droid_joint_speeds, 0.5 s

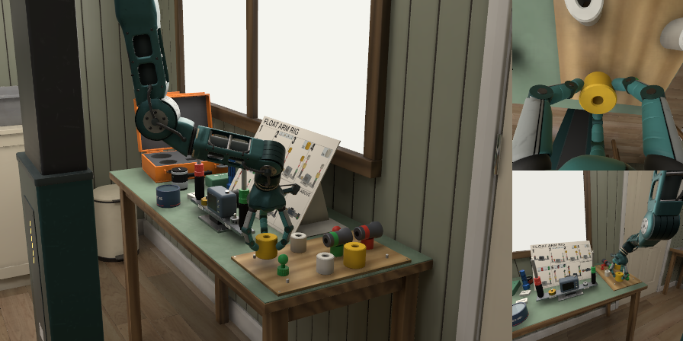R joints 27 -1 77 40 -82 78, 357 -61 55, 0 0 -100, -38 -92 0, 49, tips 0 -33 152, 29 17 152, -28 16 152. Torso joints 836. Base. Camera -346 -1297 635, 46 85 -27, 88 -48 0

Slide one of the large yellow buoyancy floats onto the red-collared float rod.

[-0.46, 0.18, 0.53, -0.23, -0.41, 0.87, 0.77, 0.000, 0.000, 0.000, 0.000, 0.000, 0.000, 0.000, 0.000, 0.000, 0.000, 0.000, 0.000, 0.000]
